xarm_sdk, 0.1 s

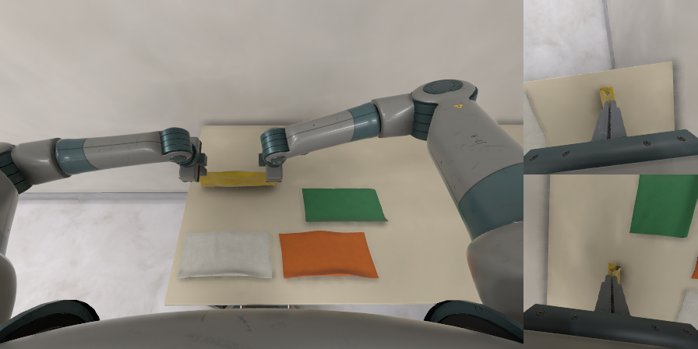R 586 -35 918, 35 0 -94, -94 0 -35, 2. L 586 215 919, 35 1 -94, 94 0 35, 2. Base. Head 0 55. Camera 129 1 1559, 57 0 -82, 0 -100 0
right.set_servo_cartesian([585.9, -34.8, 917.8, -159.3, -0.1, -89.9])
right.set_gripper_position(17)
left.set_servo_cartesian([585.7, 214.7, 918.6, 159.3, -0.3, 90.3])
left.set_gripper_position(16)
base.move(0.0, 0.0, 0.0)
head.move(0.0, 55.0)

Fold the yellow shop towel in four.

right.set_servo_cartesian([547.1, -33.9, 897.1, -152.1, -0.1, -89.9])
right.set_gripper_position(3)
left.set_servo_cartesian([547.0, 214.3, 897.2, 151.9, -0.2, 90.1])
left.set_gripper_position(1)
